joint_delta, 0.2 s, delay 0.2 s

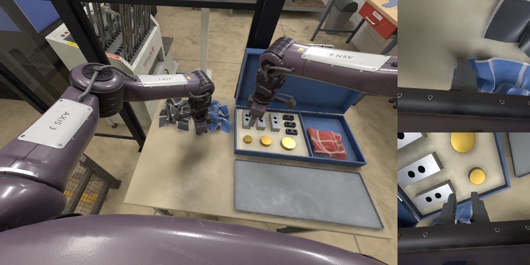R joints 100 25 -115 76 -72 13 70, 565 -158 122, 0 0 -100, -95 31 0, 23. L joints 84 9 -111 62 -67 3 72, 556 57 14, 2 1 -100, 96 29 3, 0. Torso joints 768. Base. Head 7 56. Camera 127 7 647, 56 7 -83, 12 -99 0

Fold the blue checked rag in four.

R501502501503500499501500 L511502507501483511497514 B500500500
